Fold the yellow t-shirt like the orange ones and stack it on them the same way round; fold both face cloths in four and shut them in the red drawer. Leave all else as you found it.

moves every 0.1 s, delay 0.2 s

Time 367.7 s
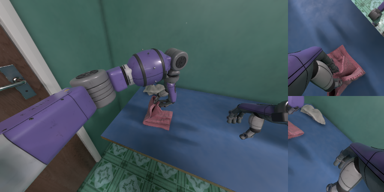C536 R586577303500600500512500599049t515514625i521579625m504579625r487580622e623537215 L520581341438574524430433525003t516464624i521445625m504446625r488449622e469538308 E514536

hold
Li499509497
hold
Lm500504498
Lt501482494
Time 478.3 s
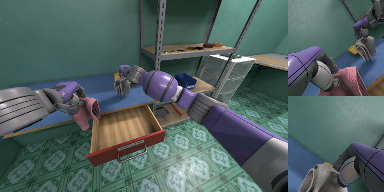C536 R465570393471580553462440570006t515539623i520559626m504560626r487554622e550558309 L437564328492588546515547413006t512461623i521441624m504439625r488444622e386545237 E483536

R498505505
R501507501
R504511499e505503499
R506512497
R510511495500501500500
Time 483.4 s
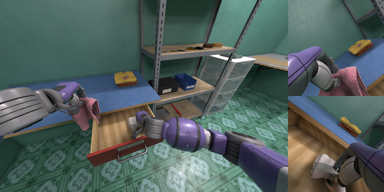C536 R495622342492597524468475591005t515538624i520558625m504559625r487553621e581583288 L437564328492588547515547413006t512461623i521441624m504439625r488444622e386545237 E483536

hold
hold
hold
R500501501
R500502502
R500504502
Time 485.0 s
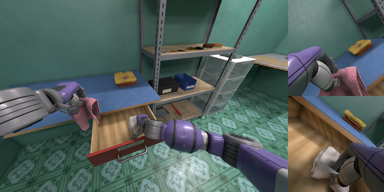C536 R495629344493597522468477592005t515538624i520558625m504558625r487552621e579585287 L437564328492588547515547413006t512461623i521441624m504439625r488444622e386545237 E483536

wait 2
Rt502516494
Rt502515495
R500502500499500500500t501511496i500493498m500496499r500502500
Rt501502499i500499499m501500500r500506500
R501502499498500499500t500495500i500503500m500503500r500509500
Rm500502500
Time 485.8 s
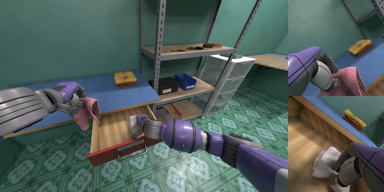C536 R495629344493598521468478592008t515536624i521558625m504559625r487556621e579585287 L437564328492588547515547413006t512461623i521441624m504439625r488444622e386545237 E483536

R501501499498500499500t500493500i501507500m500506500r501507500
R501501499497500499500i501505500m500505501r500503500
R501500499497500499500t501492500i501510500m500510501r500506500
R501500498497500499500t500497500i500507501m500507501r500504500
R500500498497500499500t500495500i500511500m500511500r500507500
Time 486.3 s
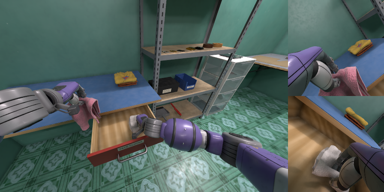C536 R496629343494598517468482593022t515528624i521565625m504565625r487565621e579584288 L437564328492588547515547413006t512461623i521441624m504439625r488444622e386545237 E483536

R501500498497500499500i500508500r500504500
R501500498t500495500i500509500m500509500r500505500
R501499498498500499500t500496500i500506500r500504500
Rt500497500i499504500
R500500499499500500500r500502500
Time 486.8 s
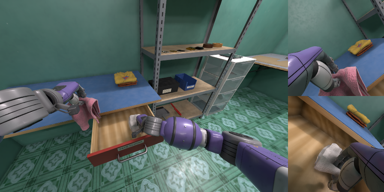C536 R496629342496599512467487594043t515521624i521579625m504579625r487574621e579583288 L437564328492588547515547413006t512461623i521441624m504439625r488444622e386545237 E483536

Ri500500501m501500501
Ri500499501m501499501
Ri500497500m500498500
Ri500497500m500497500
R500500500i500497500m500497500
R500496500i500497500m500497500
R500491500t500499500r500501500e501494505
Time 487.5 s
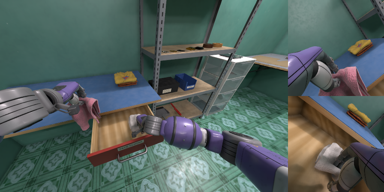C536 R496629341496599512467487594041t515520624i521576626m504577626r487575621e579583288 L437564328492588547515547413006t512461623i521441624m504439625r488444622e386545237 E483536

R500484500
R500479500t500499500
R500473500500499500500
R502471500500498500500i500501500
R506470500500496500500
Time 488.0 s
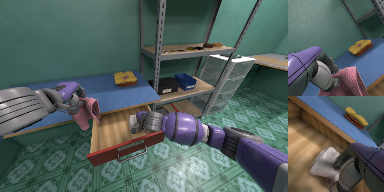C536 R496618341496599512467487593041t515519624i521575626m504575625r487576621e580579291 L437564328492588547515547413006t512461623i521441624m504439625r488444622e386545237 E483536

R511471500500495500500
R514471500501495500500
R516473499501494501500e521480499
R518475499501492501500e526478496
R520478500502491501500e527479493
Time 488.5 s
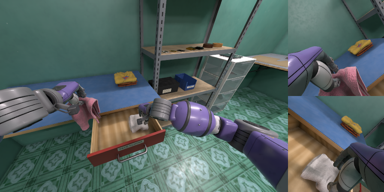C536 R503603341494599513458486589041t515519624i521576626m504575625r487576621e587571292 L437564328492588547515547413006t512461623i521441624m504439625r488444622e386546237 E483536

R520481500502491501500
R518484499501492501500
R515488500501494501500
R511493500500496500500
R506496500500497500500
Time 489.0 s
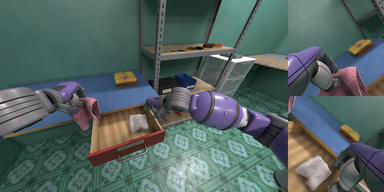C536 R512595341490598515446482582041t515519624i521576626m504575625r487576621e600562287 L437564328492588547515547413006t512461623i521441624m504439625r488444622e386545237 E483536

hold
hold
R500501500
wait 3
R501501500
hold
hold
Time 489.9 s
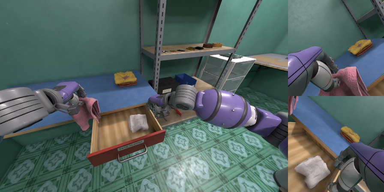C536 R513594341490598514444483581041t515519624i521576626m504575625r487576621e602560286 L437564328492588547515547413006t512461623i521441624m504439625r488444622e386545237 E483536

hold
L501500505
L502500511501500500500
L503500518502500500500
L504501523502500501500
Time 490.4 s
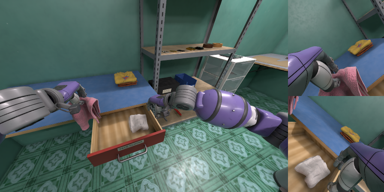C536 R513594341490598514444483581041t515519624i521576626m504575625r487576621e602560286 L437564331492588547515548413006t512461623i521441624m504439625r488444622e387546239 E483536

L505501529502500501500
L505500533503499500500
L505500534504499500500e514501522
L505501534504500501500
L504501534503500501500
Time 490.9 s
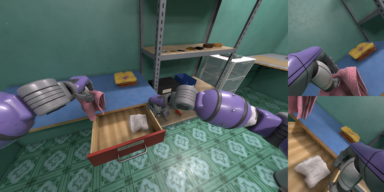C536 R513594341490598514444483581041t515519624i521576626m504575625r487576621e602560286 L440565346491586551515551416006t512461623i521441624m504439625r488444622e393548249 E483536

L503501534503500500500
L503501534503500500500
L503501533504499501500
L503502534504499501500e519501519
L502504534
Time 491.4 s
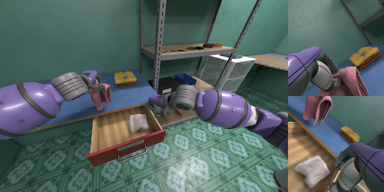C536 R513594341490598515444483581041t515519624i521576626m504575625r487576621e602560286 L442565365490583555515556418006t512461623i521441624m504439625r488444622e402549260 E483536

L501505534503499500500m500505498
L501506532504499500500
L501506530
L500505526503500501500
L500504520i500508498
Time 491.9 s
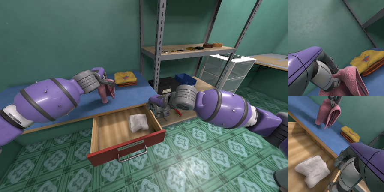C536 R513594341490598514444483581041t515519624i521576626m504575625r487576621e602560286 L443568382489580558516559421006t512461622i521441624m504439625r488444622e414550269 E483536

L500504514502499500500
L500504507
L500508501t504488496i499508497m500506498r500501500e500500499
L498511497e497503497
L498513494
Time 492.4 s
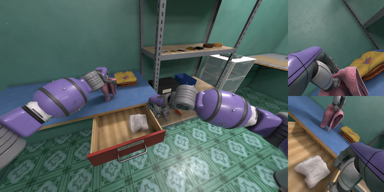C536 R513594341490598514444482581041t515519624i521576626m504575625r487576621e602560286 L443571389488579560516562423005t513461623i521442625m504439625r488444622e419551272 E483536

L499513489500499500500i499508497
L499511485
L498509480500498500500
L499508477500498500500
L500509477500498500500
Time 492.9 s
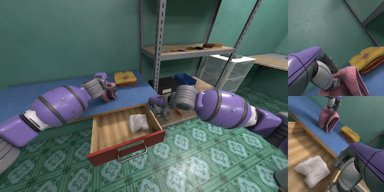C536 R513594341490598514444483581041t515519624i521576626m504575625r487576621e602560286 L442577382487579560517562423005t512461623i521442625m504439625r488444622e415556268 E483536

L501509480500498500500e489506490
L502511481500497500500
L503512482500497500500
L503514482499497500500
L503514483499497500500
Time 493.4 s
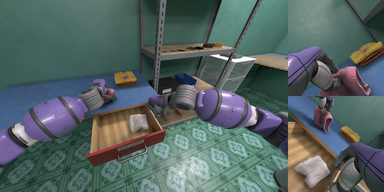C536 R513594341490598514444482581041t515519624i521576626m504575625r487576621e602560286 L442583370484578560521562424005t512461623i521442625m504439625r488444622e409561262 E483536

L504515482
L505514483500498500500r500501499
L505514483500497500500
L506514483499498499500e499506495
L506514483498498499500r500501500
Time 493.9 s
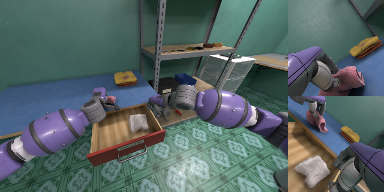C536 R513594341490598514444482581041t515519624i521576626m504575625r487576621e602560286 L445590361481579559524561425005t512461623i521442625m504439625r487444622e408567258 E483536

L505513484
L505513485498499500500
L504511488499499500500
L504509491499499500500
L503506494499499500500
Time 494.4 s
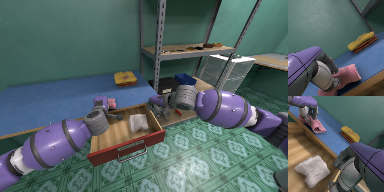C536 R513594341490598514444483581041t515519624i521576626m504575625r487576621e602560286 L447597353481581556526559424006t512461623i521442625m504439625r487444622e407570255 E483536

L501502497
L500501499
hold
hold
hold
hold
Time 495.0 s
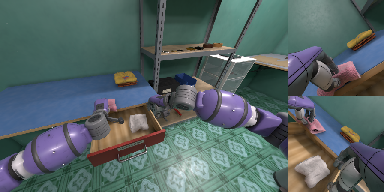C536 R513594341490598514444482581041t515519624i521576626m504575625r487576621e602560286 L448598352481581555527559424006t512461623i521442625m504439625r487444622e408572254 E483536

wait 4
L501502498
L503504496499500499500
L504507493497500499500
L505508491497500499500
L506511489497500499500e500502498
L507513487496500498500
L508514487495500498500
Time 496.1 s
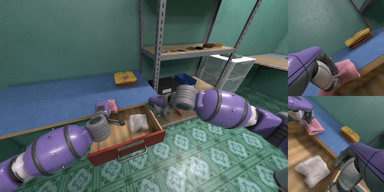C536 R513594341490598514444482581041t515519624i521576626m504575625r487576621e602560286 L450602348482583552527555421006t512461623i521442625m504439625r487444622e408573253 E483536

L507514487495500498500
L507514487495500498500
L506514487494500498500
L506515487494500498500
L506514488494500498500
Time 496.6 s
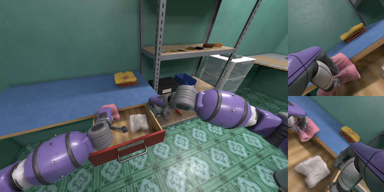C536 R513594341490598514444483581041t515519624i521576626m504575625r487576621e602560286 L454610340485588544529547417006t512461623i521442625m504440625r487445622e408576251 E483536

L506514488494500498500e501501500
L506514487493500498500t504486495
L505514487492500497500
L505513488491500497500
L505512489491499497500
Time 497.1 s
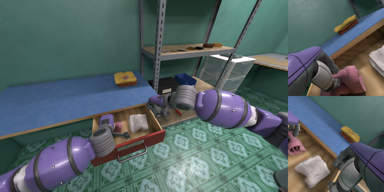C536 R513594341490598514444483581041t515519624i521576626m504575625r487576621e602560286 L457617334488593535530537412006t512462623i521442625m504440625r487445622e408577250 E483536

L504510491493499497500
L503508493494500498500
L501506494496500499500
L501503497498500499500
hold
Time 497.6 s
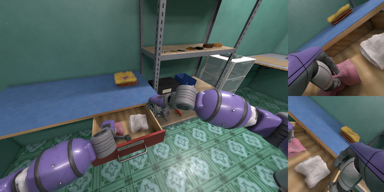C536 R513594341490598514444482581041t515519624i521576626m504575625r487576621e602560286 L459623328492597522532523408005t512462623i521443624m504440625r487445622e409579250 E483536

hold
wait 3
L500501499499500500500
L500503498497500499500
L501506498496500499500
L501507498495500498500
